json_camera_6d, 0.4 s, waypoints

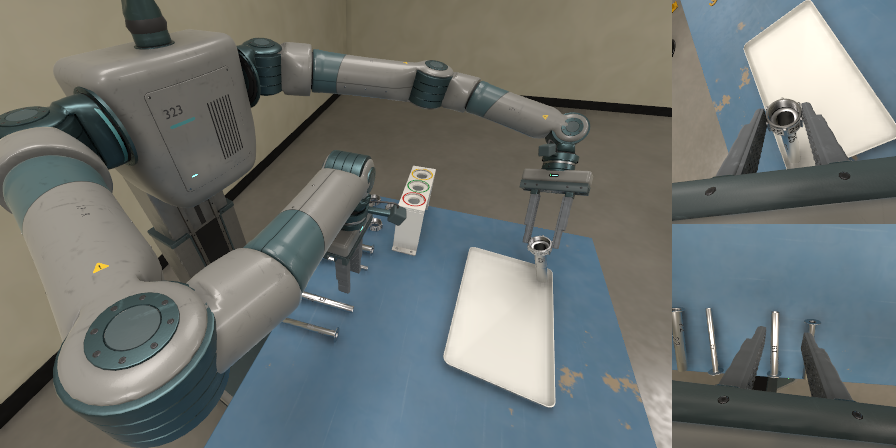R 30 114 647, 4 74 67, -42 62 -66, 47. L 485 40 710, -19 98 5, -69 -17 70, 46. Base. Camera 690, -4 -74 -68
{"right": {"position": [0.030, 0.114, 0.647], "rotation": [0.905, 0.259, -0.337, -0.424, 0.624, -0.657], "gripper": 0.047}, "left": {"position": [0.485, 0.040, 0.710], "rotation": [-0.696, -0.097, -0.711, -0.692, -0.174, 0.701], "gripper": 0.046}, "base": [0.000, 0.000, 0.000]}

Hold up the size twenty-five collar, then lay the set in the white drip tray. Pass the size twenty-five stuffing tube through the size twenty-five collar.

{"right": {"position": [0.030, 0.114, 0.647], "rotation": [0.905, 0.260, -0.337, -0.424, 0.624, -0.657], "gripper": 0.047}, "left": {"position": [0.453, 0.052, 0.721], "rotation": [-0.925, -0.049, -0.377, -0.318, -0.447, 0.836], "gripper": 0.036}, "base": [0.000, 0.000, 0.000]}
